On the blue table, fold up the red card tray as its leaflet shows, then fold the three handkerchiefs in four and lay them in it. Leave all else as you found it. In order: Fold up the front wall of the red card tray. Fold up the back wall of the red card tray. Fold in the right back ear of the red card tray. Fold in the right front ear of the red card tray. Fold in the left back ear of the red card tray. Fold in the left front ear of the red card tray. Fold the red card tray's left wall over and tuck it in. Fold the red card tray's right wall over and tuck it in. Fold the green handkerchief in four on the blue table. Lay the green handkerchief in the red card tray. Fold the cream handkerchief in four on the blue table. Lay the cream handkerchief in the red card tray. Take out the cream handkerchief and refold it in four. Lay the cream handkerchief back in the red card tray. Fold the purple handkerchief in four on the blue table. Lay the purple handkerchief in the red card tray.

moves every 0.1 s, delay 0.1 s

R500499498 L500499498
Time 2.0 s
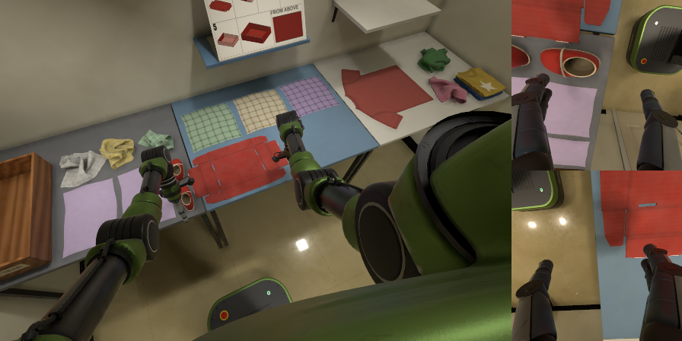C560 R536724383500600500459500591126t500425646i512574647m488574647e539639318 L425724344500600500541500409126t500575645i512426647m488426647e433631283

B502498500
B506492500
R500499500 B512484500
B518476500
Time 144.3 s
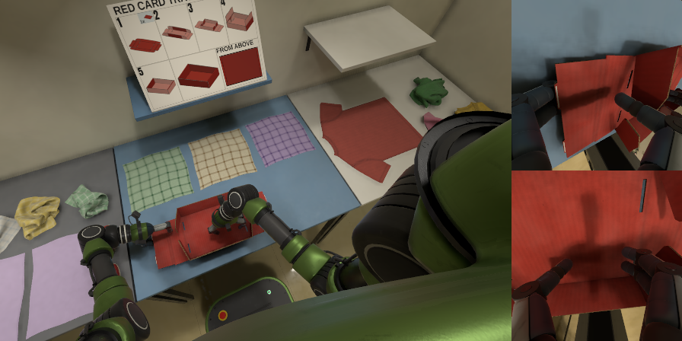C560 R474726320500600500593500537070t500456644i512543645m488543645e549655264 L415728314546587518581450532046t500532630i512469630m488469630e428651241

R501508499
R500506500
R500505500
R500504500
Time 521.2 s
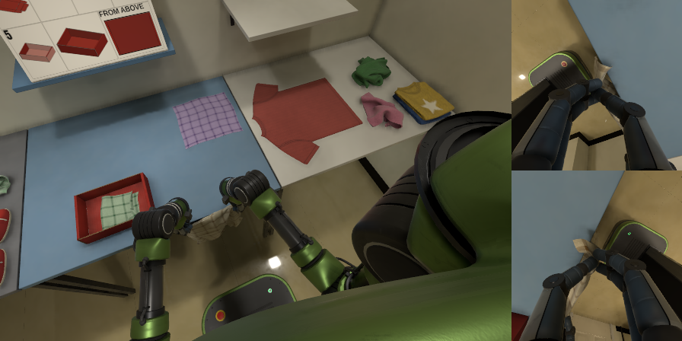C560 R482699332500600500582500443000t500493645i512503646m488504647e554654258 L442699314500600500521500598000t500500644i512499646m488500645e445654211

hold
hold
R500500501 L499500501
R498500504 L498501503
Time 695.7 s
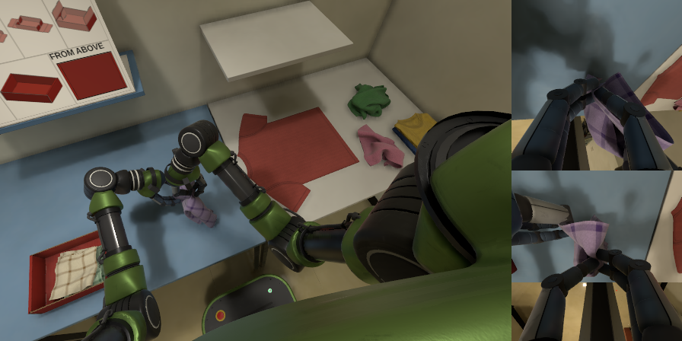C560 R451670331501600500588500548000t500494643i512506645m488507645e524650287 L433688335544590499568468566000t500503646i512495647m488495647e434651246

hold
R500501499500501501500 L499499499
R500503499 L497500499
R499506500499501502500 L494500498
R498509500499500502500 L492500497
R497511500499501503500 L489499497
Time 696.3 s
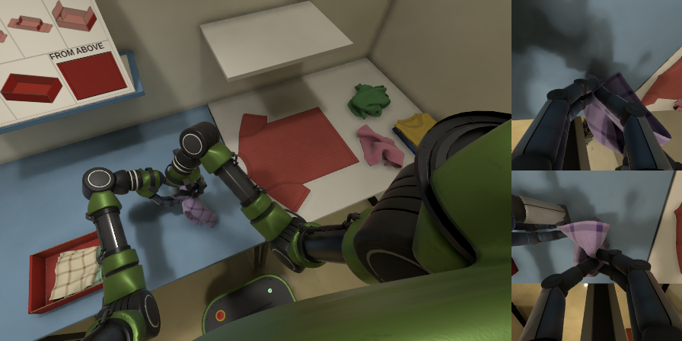C560 R451671331499600499588501547000t500494643i512506645m488507645e525650287 L432688334544590499568468566000t500503646i512495647m488495647e433651246

R497513500499501504500 L488500497
R497514500499501504500 L487500497
R496514499499501504500 L487500496
R492513498499501504500 L486501496501500500500
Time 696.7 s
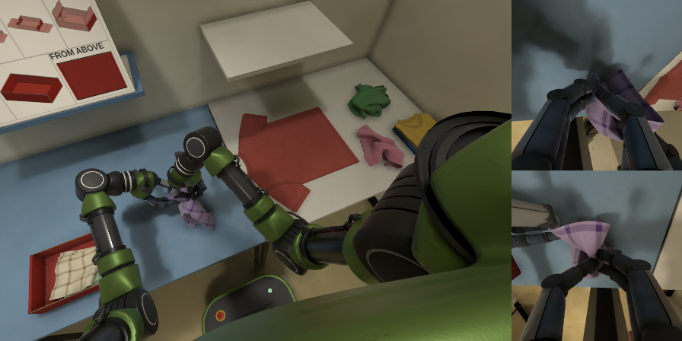C560 R449677331494600497589506546000t500494643i512506645m488507645e527651285 L427688333544590499568468566000t500503646i512495647m488495647e432651247

R488512497499501505500 L485502496502500500500
R486512496500501505500 L483503495503500500500
R485512496500500505500 L483503495
R486511495500500505500 L483503495503499500500
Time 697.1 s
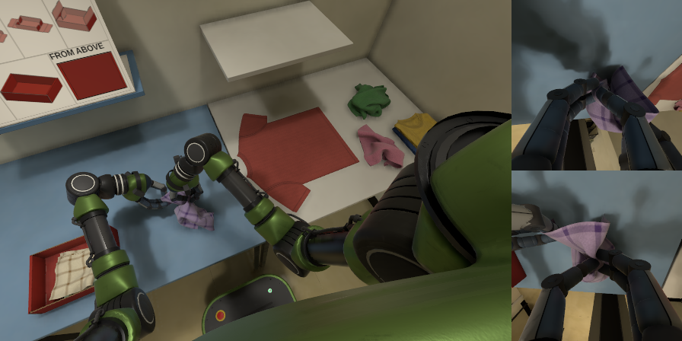C560 R445681331490599497589511545000t500494643i512506645m488507645e527651284 L422689332544590501568466565000t500503646i512495647m488495647e430650246

R486511495500500505500 L484503495
R487510496500501504500 L485503495502500499500
R489509496500501504500 L487503496502500499500
R491507497 L490502497
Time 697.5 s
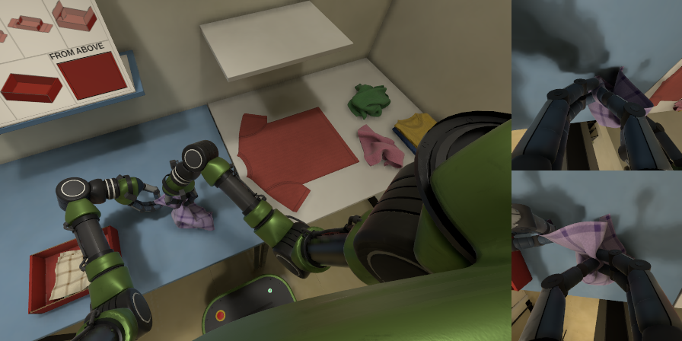C560 R439685329484599497588516544000t500494643i512506645m488507645e527652284 L416690331545589504567464565000t500503646i512495647m488495647e428650246

R494505497501500502500 L493501498
L497500498501500500500
R499500499500500501500 L499500499
hold
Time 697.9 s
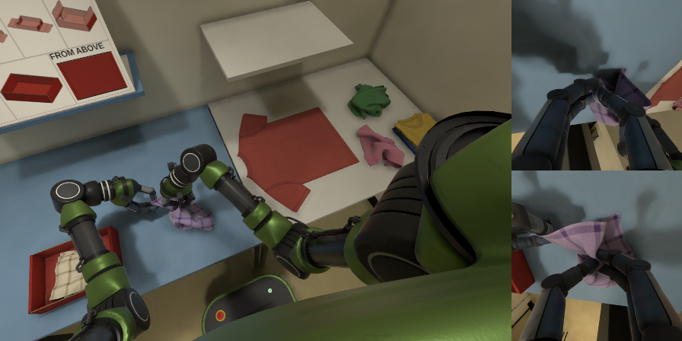C560 R437686329483598497588517544000t500494643i512506645m488507645e527652283 L414691330545589505567463564000t500503646i512495647m488495647e428650246

hold
hold
R500501499 L499500499
R498503499500500501500 L498500498
R495507498 L495502498501500500500
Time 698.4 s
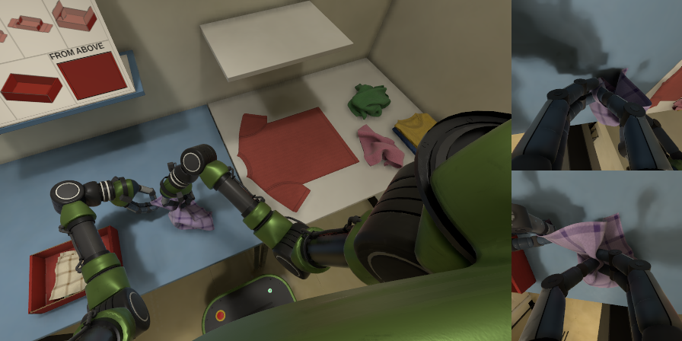C560 R437687329482598497588517544000t500494643i512506645m488507645e527652283 L413691330545589505567463564000t500503646i512495647m488495647e427650246

R493509498500500502500 L493503498
R491512497501500502500 L490504498502500500500
R490513497501500503500 L489505497502500500500
R489515496 L488505497503500500500
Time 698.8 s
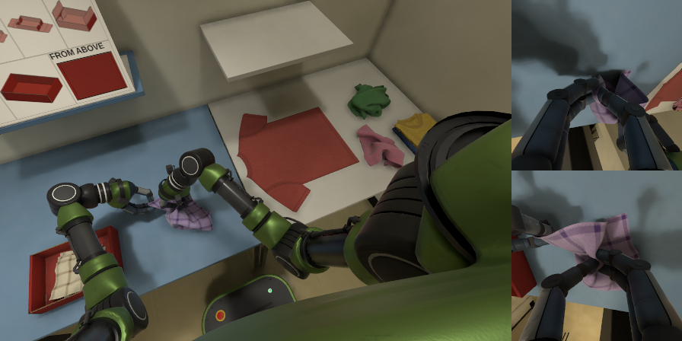C560 R433691328480598497588519544000t500494643i512506645m488507645e526651283 L410693330545589507567461564000t500503646i512495647m488495647e426650246

R488514496500500503500 L487505497
R488514497500500503500 L487505497502499500500
R488514497500500503500 L488505497502499500500
R490514497 L489504497
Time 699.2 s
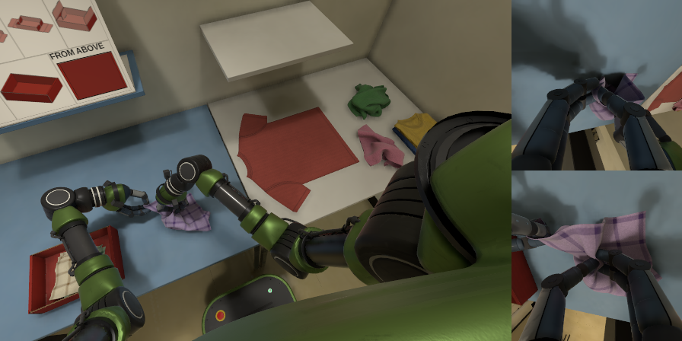C560 R429696327477597497587522544000t500494643i512506645m488507645e525651283 L405695329546588510566459563000t500503646i512495647m488495647e424649247

R491512497500500502500 L490504497502500501500
R493509497500500502500 L493503498
R495506498 L495502498
L498501498501500500500
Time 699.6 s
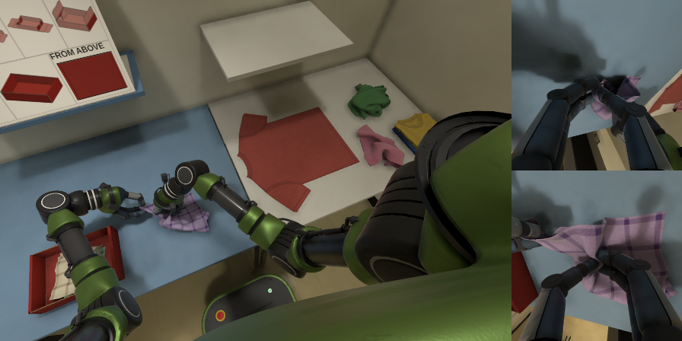C560 R426700326475597497586524544000t500494643i512506645m488507645e524651284 L402696328545589511566459562000t500503646i512495647m488495647e423649247

hold
hold
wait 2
R503500500m500491496
R504500501t500503498i500497498m500496498
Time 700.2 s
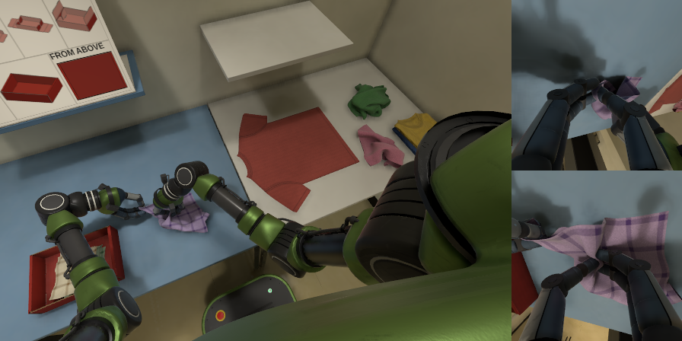C560 R425700326475597497586524544000t500494643i512506645m488507645e524651284 L402697328545588512566458562000t500503646i512495647m488495647e423649246

R505499501t500492501i500508500m500507500
R506498501t500484503i500515501m500514501
R506497501t500483503i500515502m500516501
R506496502t500488502m500510501
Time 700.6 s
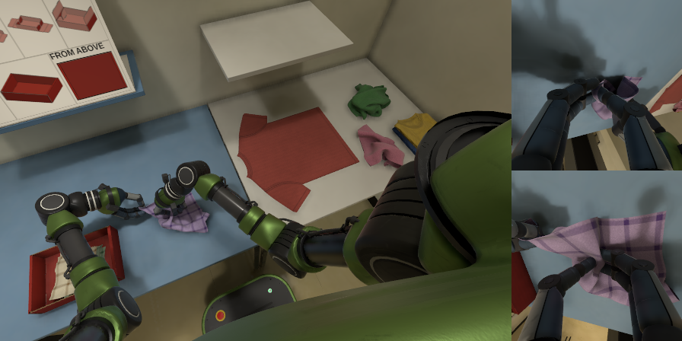C560 R427700327475597497586524544014t500484644i512515645m488515646e525651283 L402697328545588512566458562000t500502646i512495647m488495647e423649246

R504494502t500495501
R503493501t500499500
R503490500
R503486500
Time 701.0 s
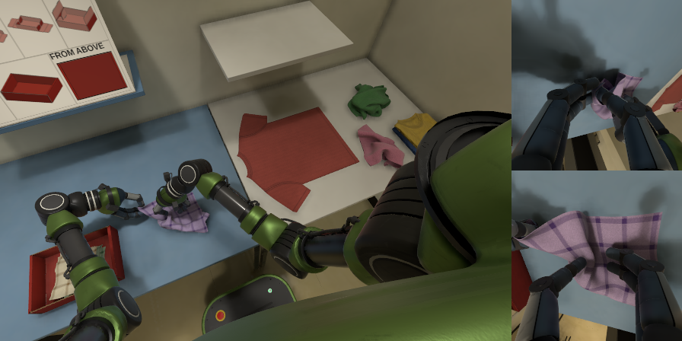C560 R428698327475597497586524544028t500476646i512522647m488522646e525651283 L402697328545588512566458562000t500502646i512495647m488495647e423649246

R503484501500501500500
R504484502500503500500
R506488504500508498500
R508493506499513497500
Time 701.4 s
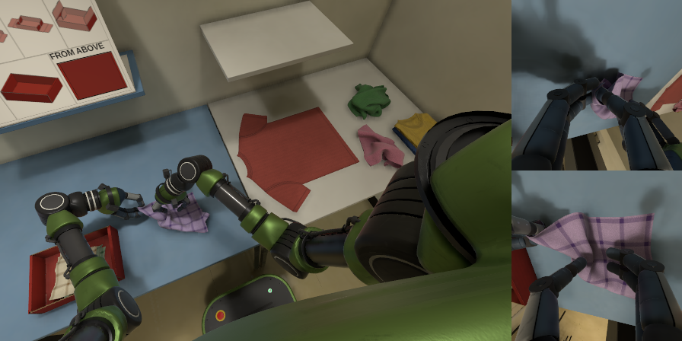C560 R429694328475597497587524543028t500477645i512522647m488522646e526651283 L402697328545588512566458562000t500502646i512495647m488495647e423649246

R509496507499516496500
R510498508499517496500
R510499508499517496500
R510499508499518497500
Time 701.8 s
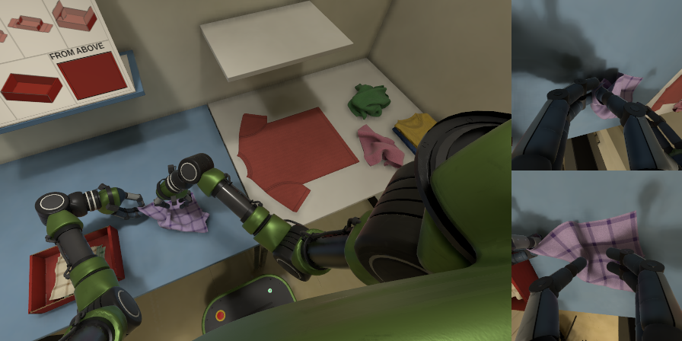C560 R432692331479598501595520525028t500477645i512522647m488522646e528652282 L402697328545588512566458562000t500502646i512495647m488495647e423649247

R510499508499518497500
R510499508499517496500
R510499507499516496500
R508498506500514497500
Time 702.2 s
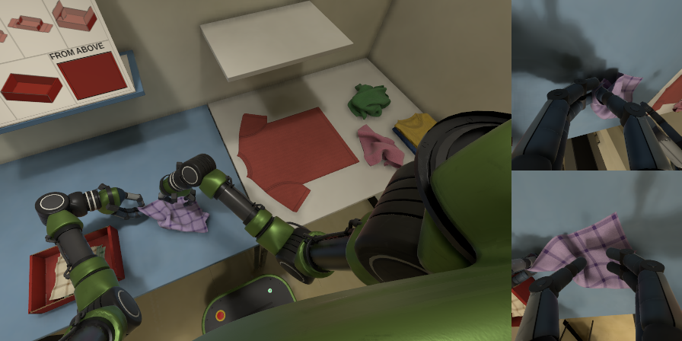C560 R435692334484599503599516504028t500477645i512522647m488522646e529652280 L402697328545588512566458562000t500502646i512495647m488495647e423649247

R507499505500511497500
R505499504500508498500
hold
hold
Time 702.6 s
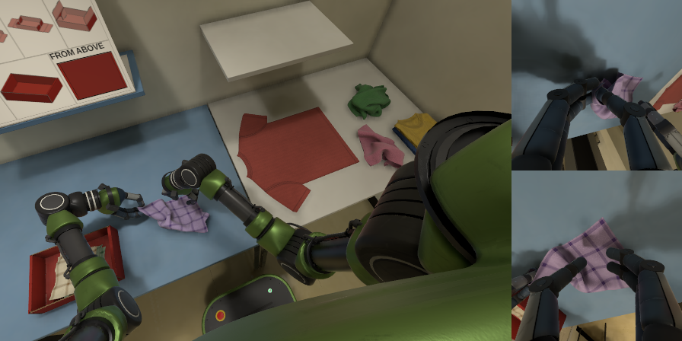C560 R437692336488599504599513492028t500477645i512522647m488522646e529653280 L402697328545588512566458562000t500502646i512495647m488495647e423649247

hold
hold
R501500500500502498500
R500502501499503497500
R499504502498505494500
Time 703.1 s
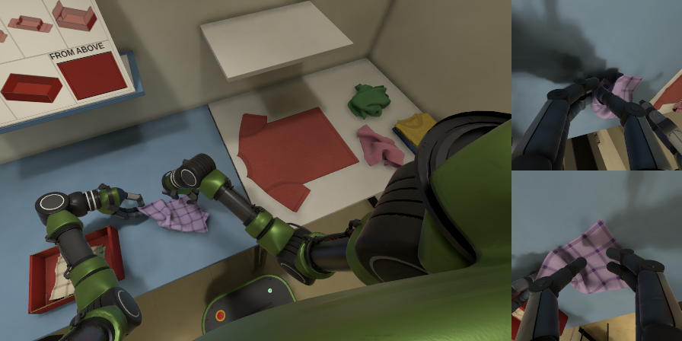C560 R437692336489599504599511489028t500477645i512522647m488522646e529652280 L402697328545588512566458562000t500502646i512495647m488495647e423649247

R499506503497507491500
R498507505496510489500
R498509506495512487500
R497509506495512486500
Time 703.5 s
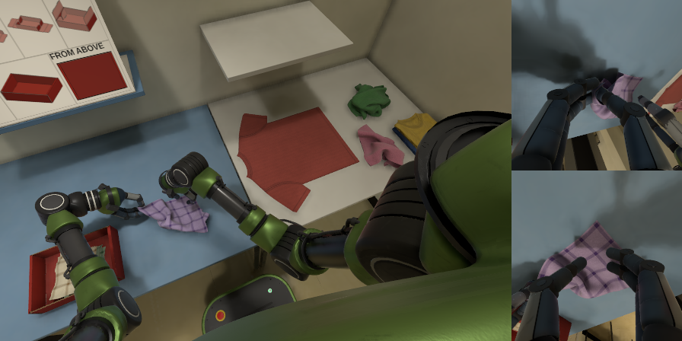C560 R437695338500600501598500480028t500477645i512522647m488522646e522650284 L402697328545588512566458562000t500502646i512495647m488495647e423649247

R497509506495512486500
R497510506496512486500
R498511506496512487500
R499511504497509490500
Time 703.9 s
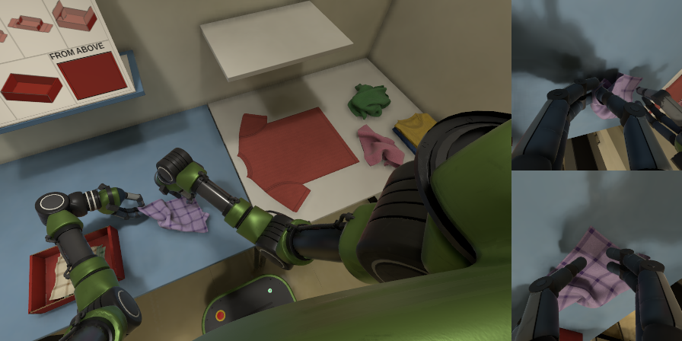C560 R436698340517598493592482466028t500477645i512522647m488522646e513646290 L402697328545588512566458562000t500502646i512495647m488495647e423649246

R500511502498505494500 L501499500
R501510500
R501507500
R501504500
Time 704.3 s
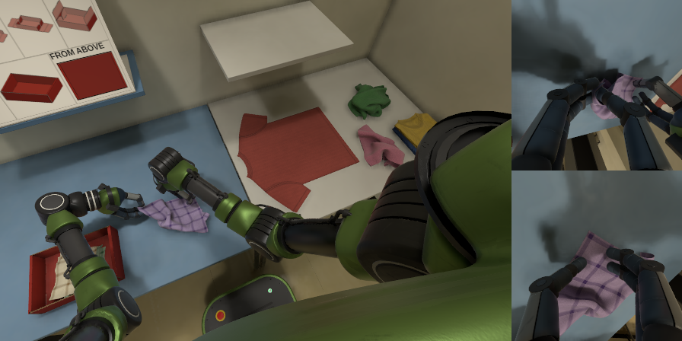C560 R436702341524597489588474461028t500477645i512522647m488522646e510645291 L402697328545588512566458562000t500502646i512495647m488495647e423649246

hold
hold
hold
R501500499
R501501499
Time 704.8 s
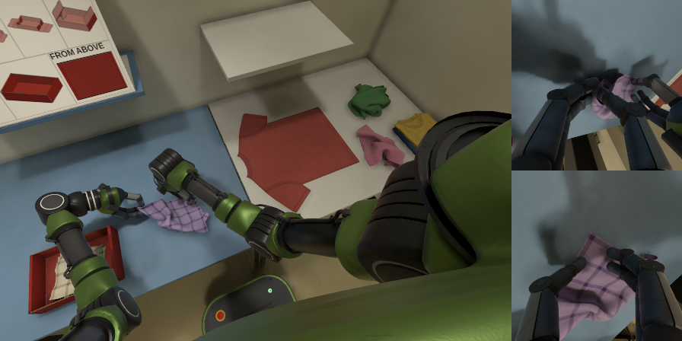C560 R436703341524597490588474461028t500477645i512522647m488522646e510644291 L402697328545588512566458562000t500502646i512495647m488495647e423649247

hold
R501501499
R501502500
hold
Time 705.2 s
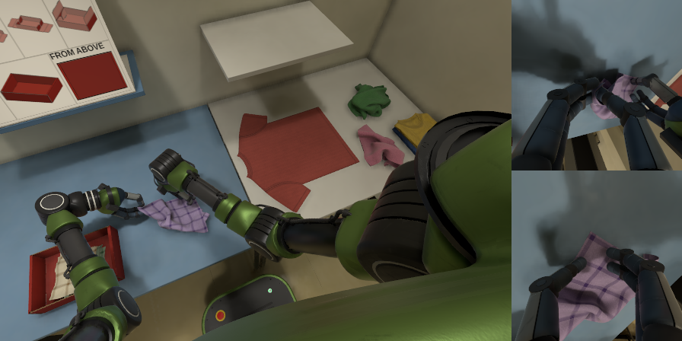C560 R436704341524597490588474461028t500477645i512522647m488522646e510644291 L402697328545588512566458562000t500502646i512495647m488495647e423649247

R502502500
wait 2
R503501500
R504501501
R506501502500501500500
R507501504t500498501
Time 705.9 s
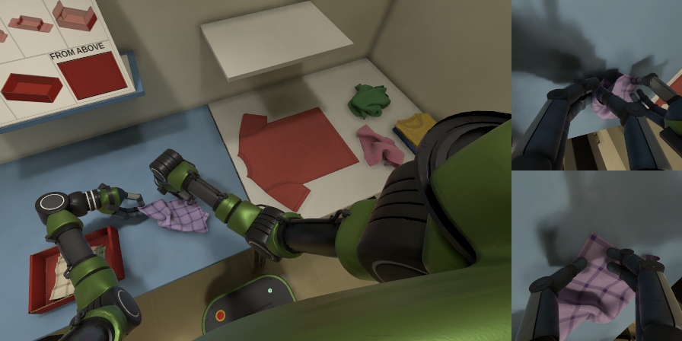C560 R436704341523597490589475461027t500478645i512522647m488522646e511645292 L402697328545588512566458562000t500502646i512495647m488495647e423649247

R509501505500502500500
R511501507
R512501508500502499500
R512501508500502499500
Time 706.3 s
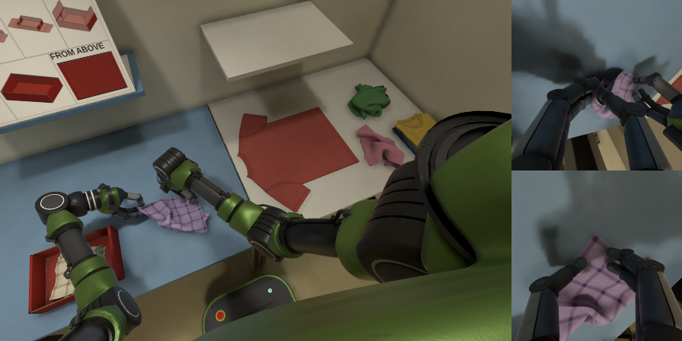C560 R438704343523597489588475460027t500477645i512522647m488522646e512645292 L402697328545588512566458562000t500502646i512495647m488495647e423649247

R512501508t500498501
R512501508500502500500
R512501508
R512501507500502499500t500498501
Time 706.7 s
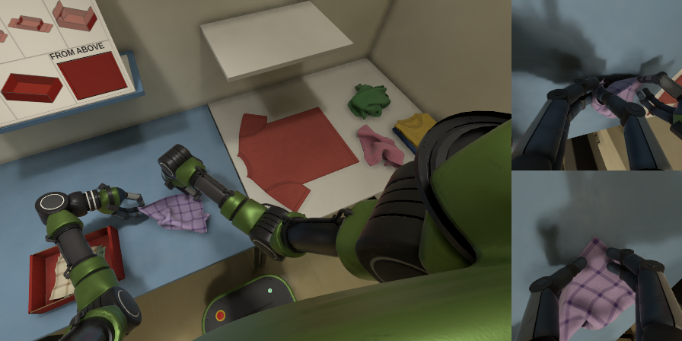C560 R441704346523597489587475458027t500477645i512522647m488522646e513645292 L402697328545588512566458562000t500502646i512495647m488495647e423649247

R512501507500502499500
R511501507
R510502506
R508502504500501499500
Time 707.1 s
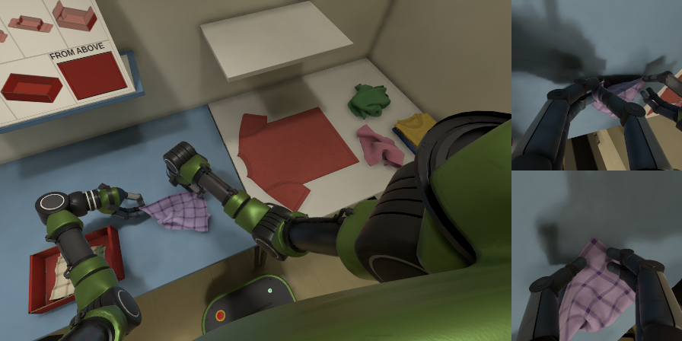C560 R444704348522597489586475456028t500476646i512522647m488522646e515646293 L402697328545588512566458562000t500503646i512495647m488495647e423649247

R507501503
hold
R504502501500501499500
Rt500501499
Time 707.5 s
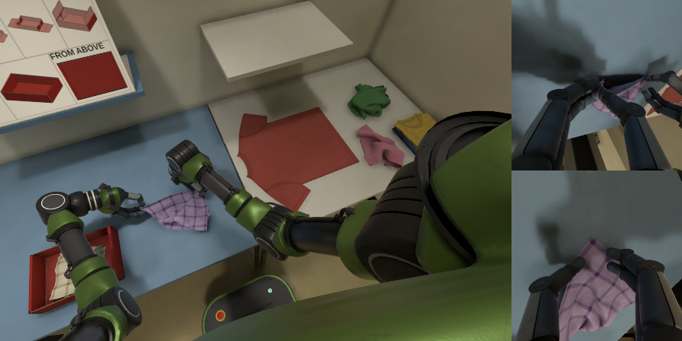C560 R445703349523597488586475456029t500475646i512522647m488522646e515646293 L402697328545588512566458562000t500503646i512495647m488495647e423649247

hold
Rt500502499
Rt500502500 L499499499
Rt500503500 L500502499
L500504500
L500506500
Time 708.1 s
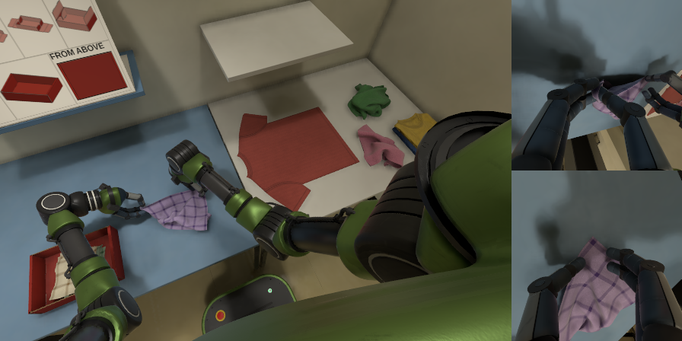C560 R445704349523597488586475456029t500476645i512522647m488522646e515646293 L402697328545588512566458562000t500503646i512495647m488495647e423649247

L500506500
Rt500502500 L501506500
Rt500502500 L501505501
R503501500
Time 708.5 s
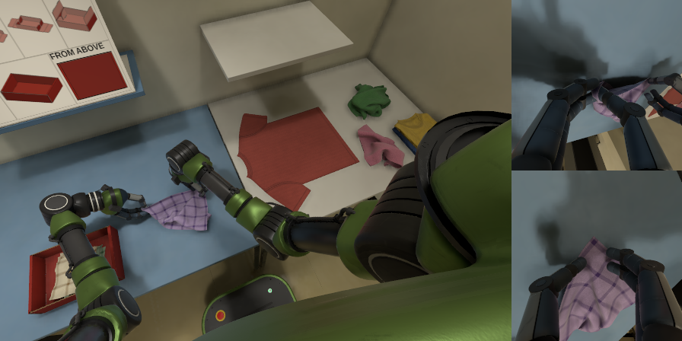C560 R446704349523597488586474456028t500477645i512522647m488522646e515646293 L402700329545588512566458562000t500503646i512495647m488495647e423649247

hold
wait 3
Lt500479486i500518490m500516491
Rt500500501 Lt500496494i500503495m500502496
Lt500515499i500488499m500487499
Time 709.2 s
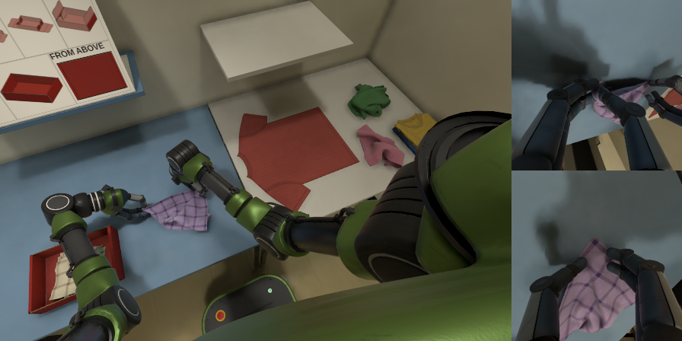C560 R446704349523597488586474455027t500478645i512522647m488522646e515646293 L402701329545588512566458562000t500503645i512495647m488495647e423649247

Rt500499500 Lt500518500i500485500m500484500
Rt500499500 Lt500521502i500481502m500482501
Lt500511501i500489501m500490501
Lt500504501i500495501m500496501
